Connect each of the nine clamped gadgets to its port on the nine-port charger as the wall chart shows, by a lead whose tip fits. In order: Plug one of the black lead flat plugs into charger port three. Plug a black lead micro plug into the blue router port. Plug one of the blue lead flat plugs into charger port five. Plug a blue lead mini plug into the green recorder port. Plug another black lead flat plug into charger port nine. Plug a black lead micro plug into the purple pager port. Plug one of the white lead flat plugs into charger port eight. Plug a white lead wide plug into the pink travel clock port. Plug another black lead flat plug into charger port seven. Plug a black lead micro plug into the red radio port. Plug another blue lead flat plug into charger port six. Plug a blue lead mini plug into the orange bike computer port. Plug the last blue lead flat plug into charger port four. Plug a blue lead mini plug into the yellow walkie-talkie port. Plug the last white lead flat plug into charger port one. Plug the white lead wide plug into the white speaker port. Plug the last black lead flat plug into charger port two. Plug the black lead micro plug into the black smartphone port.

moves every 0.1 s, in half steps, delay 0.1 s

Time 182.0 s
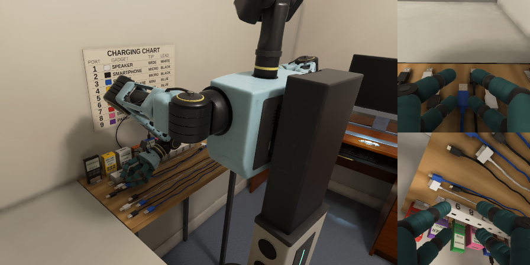C524 R522614507459591504489500401028t519478631i519522631m481522631r481478631e619546514 L445634431439541433426499567017t519516631i519483631m481485631r481513630e449555424

L539384547511512497500e526402510
L541388552511512497500e544396515
L543390554511512499500e556394514
L545390553511512497500e560398507
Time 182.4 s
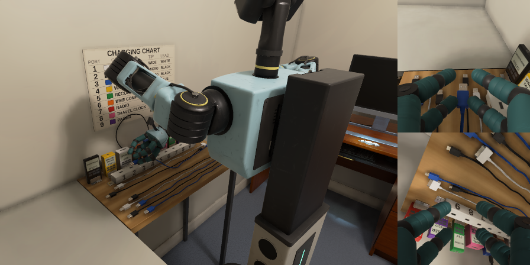C524 R522614507459591504489500401028t519478631i519522631m481522631r481478631e619546514 L451614439434547441431496573017t519516631i519483631m481485631r481512630e452538425

L542388550511512497500e561404497
L539386545511512497500e560406486
L532382540511512497500e563406477
L527380535511512497500e556412466
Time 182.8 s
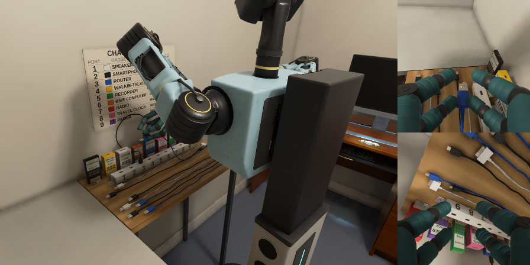C524 R523614507459591504489500401028t519478631i519522631m481522631r481478631e619546514 L459595448431552450437491577017t519516631i519483631m481485631r481512630e463520425

L523376529511512497500e556416458
L518374524511514499500e544428450
L513374518511514499500e543434444
L511374513511512497500e540442441
